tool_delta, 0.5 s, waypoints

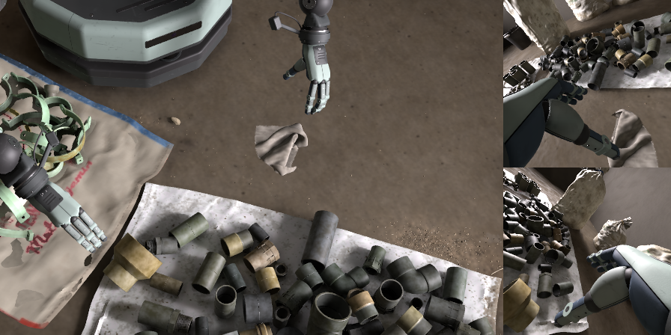R -212 1301 619, 38 92 -8, 65 -33 -68, 81, tips 13 -10 103, 18 89 104, 3 90 105, -11 90 102. L 198 1349 972, -32 93 -17, -49 -1 87, 81, tips 13 10 103, 18 -89 104, 3 -89 105, -11 -90 102. Camera 1555, 6 86 50, 100 -7 0

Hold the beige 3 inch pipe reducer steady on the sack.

R495506502498500499500 L496498503500502500500
